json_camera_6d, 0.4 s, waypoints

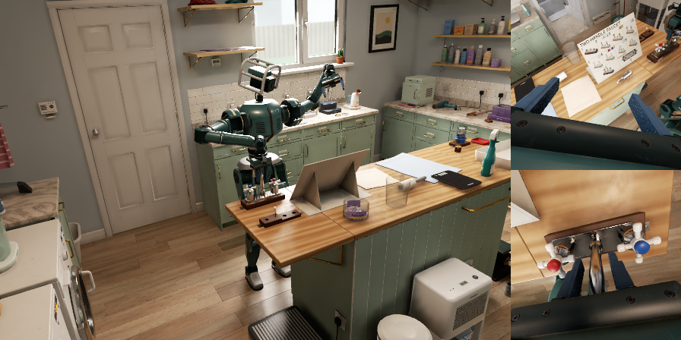R 35 47 1959, 6 92 38, -89 22 -40, 40. L 491 -492 2258, 5 84 -54, -88 30 37, 110. Base. Camera 1811, -6 -92 -38
{"right": {"position": [0.035, 0.047, 1.959], "rotation": [0.449, 0.319, -0.835, -0.892, 0.219, -0.396], "gripper": 0.040}, "left": {"position": [0.491, -0.492, 2.258], "rotation": [-0.471, -0.458, -0.754, -0.880, 0.297, 0.370], "gripper": 0.110}, "base": [0.000, 0.000, 0.000]}

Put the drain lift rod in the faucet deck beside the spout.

{"right": {"position": [0.032, -0.007, 1.935], "rotation": [0.439, 0.326, -0.837, -0.897, 0.219, -0.384], "gripper": 0.040}, "left": {"position": [0.491, -0.492, 2.258], "rotation": [-0.471, -0.458, -0.754, -0.880, 0.296, 0.370], "gripper": 0.110}, "base": [0.000, 0.000, 0.000]}
